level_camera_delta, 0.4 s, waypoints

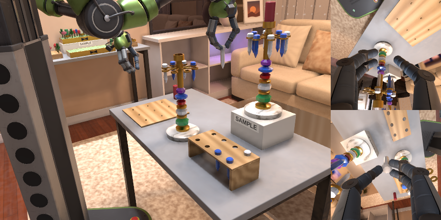R 182 163 928, 2 100 0, -98 2 -21, 12, tips 0 -15 145, 12 14 147, -12 14 146. L -152 269 1127, 31 94 -14, 43 0 90, 31, tips 0 25 145, 12 -24 147, -12 -24 147. Base. Camera 538, -3 39 92, 100 7 0

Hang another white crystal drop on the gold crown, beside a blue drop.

R516480585500486500488t500509496i500491497m500493497 L500500501500500500499t500500500i500500500m500500500 B501501500
